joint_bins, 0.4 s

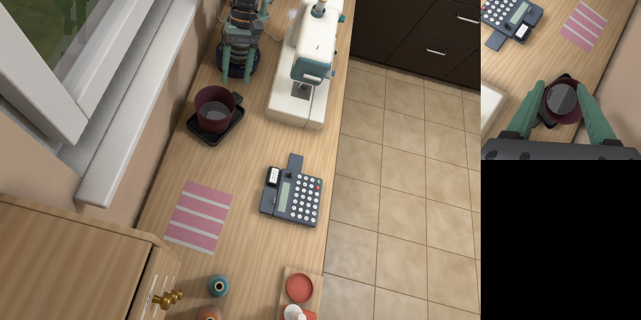R joints 37 -41 142 50 163, 246 -182 272, 40 -30 -87, -36 -92 15, 50. Camera 652 -491 908, -28 28 -92, 51 85 11

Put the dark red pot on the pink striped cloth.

124 180 134 126 134 159
